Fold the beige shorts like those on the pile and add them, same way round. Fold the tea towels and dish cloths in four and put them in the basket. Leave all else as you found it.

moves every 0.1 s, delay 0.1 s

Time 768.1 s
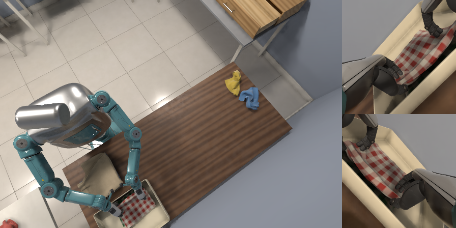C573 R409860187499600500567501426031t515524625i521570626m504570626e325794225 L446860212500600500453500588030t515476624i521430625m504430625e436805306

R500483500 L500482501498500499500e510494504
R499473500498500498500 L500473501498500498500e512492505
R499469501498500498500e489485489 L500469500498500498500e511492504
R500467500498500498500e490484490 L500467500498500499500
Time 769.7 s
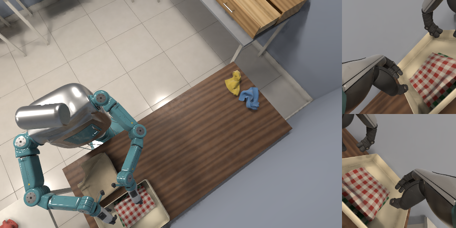C573 R410817186506600494567491426031t515524625i521569626m504570626e318775217 L447817212504600493453508588030t515476624i521430625m504430625e446790306

hold
R494501508499498499500t500499500i500501500m500501500 L499501512500498500500t500503500i500497500m500497500
R488502516499495498500t500495500i500505500m500505500 L497502525501496500500
R481503523498493498500e472502493 L494503536501495500500
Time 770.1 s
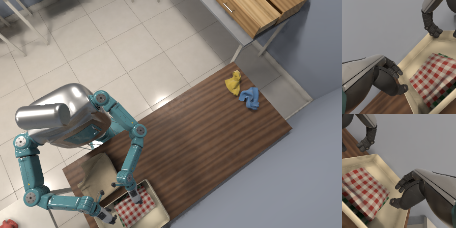C573 R410817187506600494567491426031t515524625i521569626m504570626e316775216 L446817212504600492453509588030t515476624i521430625m504430625e447791308

R478504527499492498500 L493503543500494500500
R476504529499492498500 L493504547500494500500e516510533
R476505530499492498500 L494505548501494500500e515508532
R477504530499491498500 L493505548501494500500e512507531
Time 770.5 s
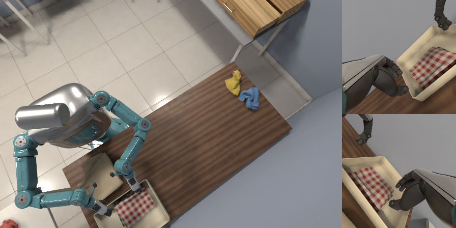C573 R401818197510599492574487434040t515520625i521574626m504574626e303777214 L444818228505600492447509584036t515479624i521428625m504427625e453796320

R477505530499491499500 L493505548501493501500e510507530
R476504529499491499500 L493503548501493501500
R476505530499491498500 L493504548501494500500
R477504529499491498500 L493504547501494500500
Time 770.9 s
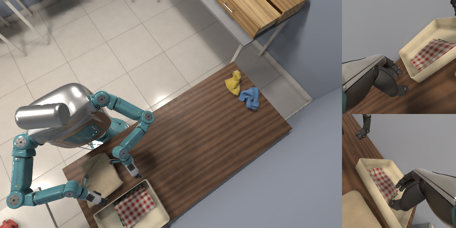C573 R390820211514599491582483445040t515519625i521574626m504575626e291779214 L441820250505600492438509578036t515479624i521428625m504427625e458799333

R477504528499492498500 L493504546501493500500
R481503523499494499500 L495503538501494500500
R487502517499495499500 L496503528501496501500
R494502509 L498502515
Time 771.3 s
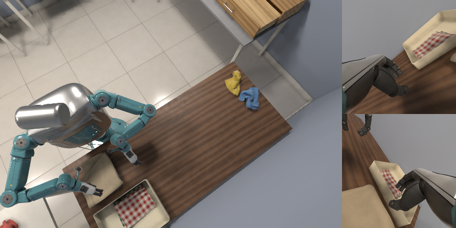C573 R381821222519598490587479455040t515519625i521574626m504575626e281781215 L438821269507600493432510572036t515479624i521428625m504427625e460801345

R498501503
hold
hold
B500501500
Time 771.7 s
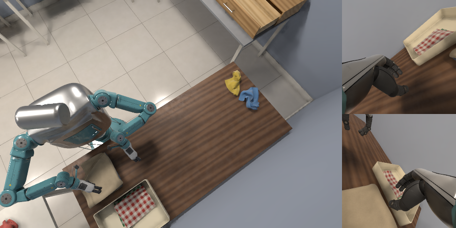C573 R379822225519598490588478458040t515519625i521574626m504575626e279782216 L438822273506600494430508571036t515479624i521428625m504427625e460801348

B498507500
B494518500
B490531501
L502500502500500500500 B487543502
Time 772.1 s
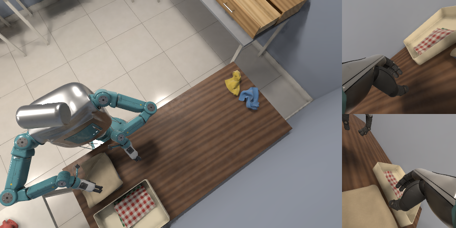C573 R381822227519598491588478457040t515519625i521574626m504575626e281782218 L439822275506600494430508571036t515479624i521428625m504427625e462801350

B485552502
B484557501
L500500501 B483559501
B482558502
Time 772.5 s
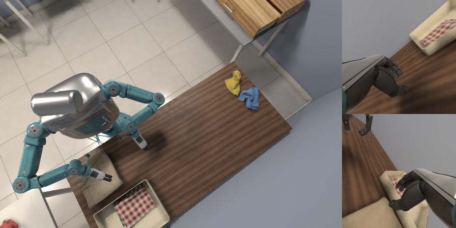C573 R396822244519598491588479458040t515519625i521574626m504575626e296782235 L454822293506600494430508571036t515479624i521428625m504427625e476801368

B483555502
B485549501
B488540501
B492528501
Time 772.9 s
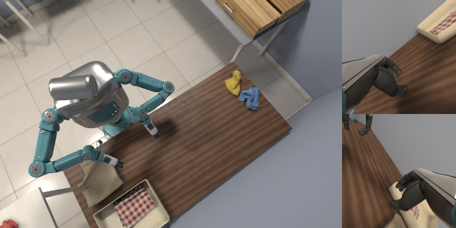C573 R413821265519598490588479458040t515519625i521574626m504575626e312782254 L471822313506600494430508571036t515479624i521428625m504427625e492801388

B496515501
B499505500
B500504500
B499510500
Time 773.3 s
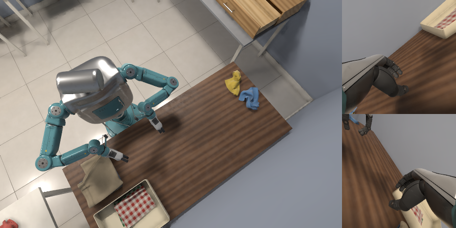C573 R419821271519598491588479458040t515519625i521574626m504575626e318782261 L476822320506600494430508571036t515479624i521428625m504427625e498801395

B498518500
B498525499
B498530499
B497535500
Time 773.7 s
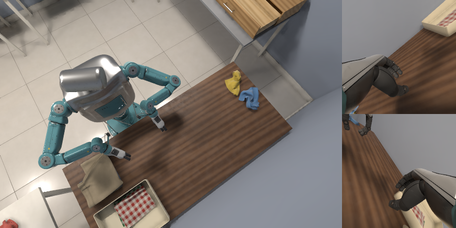C573 R424821275519598491588478458040t515519625i521574626m504575626e323782265 L481822324506600494430508571036t515479624i521428625m504427625e503801399

B497541500
B496546500
B496551499
B496555499
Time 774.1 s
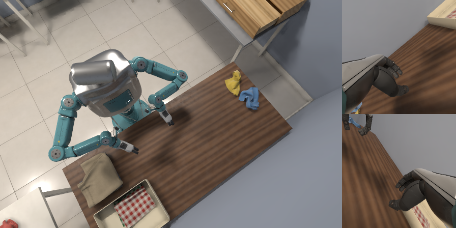C573 R437822286519598491588478458040t515519625i521574626m504575626e337782276 L495822335506600494430508571036t515479624i521428625m504427625e516801410

B496558499
B495562500
B494565499
B494568499
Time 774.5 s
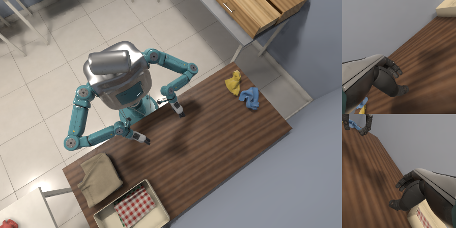C573 R457822302519598491588479458040t515519625i521574626m504575626e356782292 L514822350506600494430508571036t515479624i521428625m504427625e536801425

B495570499
B495571500
B494572499
B494573499
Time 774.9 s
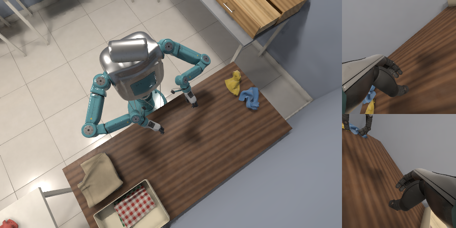C573 R480822321519598491588479458040t515519625i521574626m504575626e380782311 L538822369506600494430508571036t515479624i521428625m504427625e560801444

B494573499
B495572499
B495571499
B494569500
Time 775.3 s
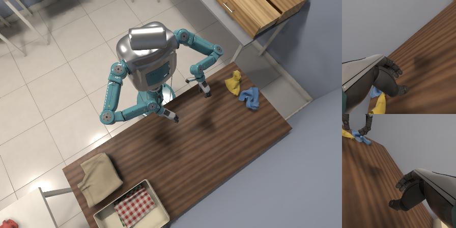C573 R505821341519598490588479458040t515519625i521574626m504575626e404782331 L563822389506600494430508571036t515479624i521428625m504427625e585801464

B494567500
B495565499
B496562499
B496558499
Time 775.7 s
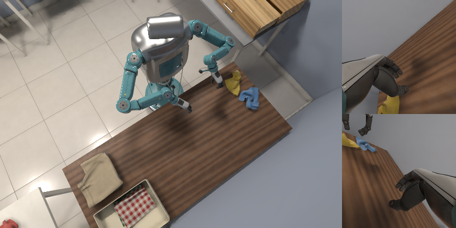C573 R528821359519598490588479458040t515519625i521574626m504575626e427782350 L586822407506600494430508571036t515479624i521428625m504427625e608801482

B496554499
B496550500
B496545500
B496539500
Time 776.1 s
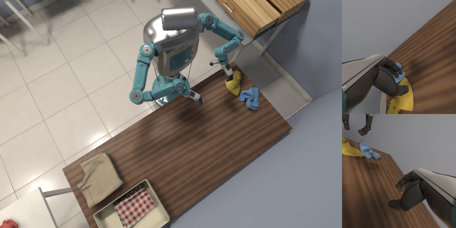C573 R547821374519598490588479457040t515519625i521574626m504575626e446782365 L605822422506600494431508571036t515479624i521428625m504427625e627801496

B497534499
B498529499
B499523500
B499517500
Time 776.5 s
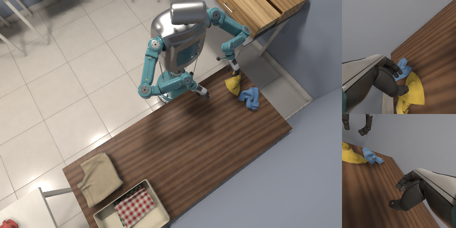C573 R559821383519598490588479457040t515519625i521574626m504575626e458782375 L617822431506600494431508572036t515479624i521428625m504427625e640801506

B499510500
B499504500
hold
hold
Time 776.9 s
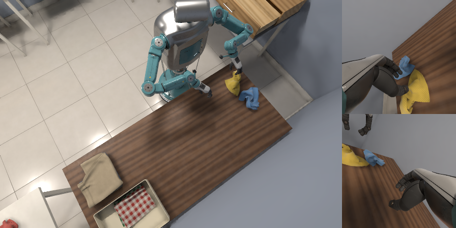C573 R563821387519598490588479457040t515519625i521574626m504575626e462782378 L621822435506600494431508572036t515479624i521428625m504427625e644801509

hold
hold
L502509501500498500500t500499500
L503518502501496501500t501491498i500505499m500502499
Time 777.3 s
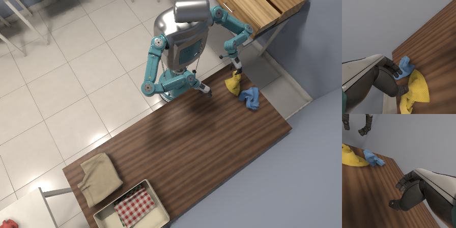C573 R563821386519598490588479457040t515519625i521574626m504575626e462782378 L621822434506600494430508571036t515479624i521428625m504427625e643801509

L505527503501494501500t500497500i500502500m500502500
L506533504501493501500t500494499i500503500
L506536504501492501500t501485496i500509498m500505499
L505536503501492502500t500501500i500500501m500500501
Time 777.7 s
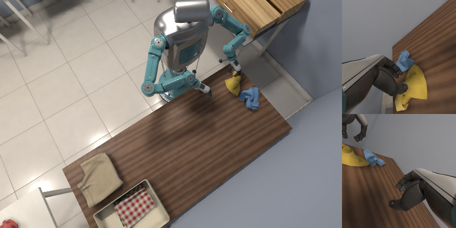C573 R563822386519598490588479457040t515519625i521574626m504575626e462782378 L623834436505600496424506565028t515473624i521431625m504429625e642805513

L504535502501492502500t500493498i500505499m500503499
L503535502501492501500t499510503i500495502m500499501e493511504
L502536501501492501500e492511502
L502536501501493501500i500496501e491512502
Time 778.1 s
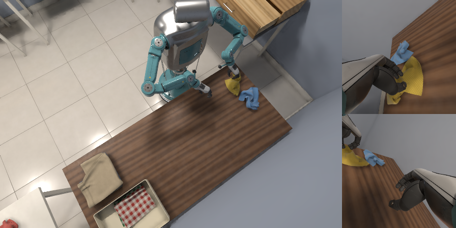C573 R563822386519598490588479457040t515519625i521574626m504575626e462782378 L624849437503600498417503555023t515470623i521433625m504431625e638810515

L501535501500495501500e491511503
L500534501500497501500
L500528500
L500521500
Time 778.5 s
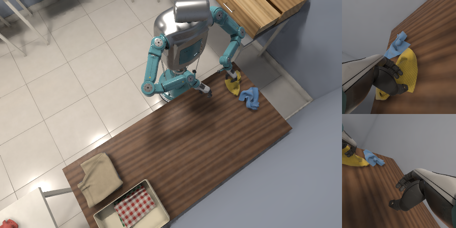C573 R563821386519598490588479457040t515519625i521574626m504575626e462782378 L625864437501600500413501550030t515475625i521431626m504431625e635815516

L500511500
hold
hold
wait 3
L500499499
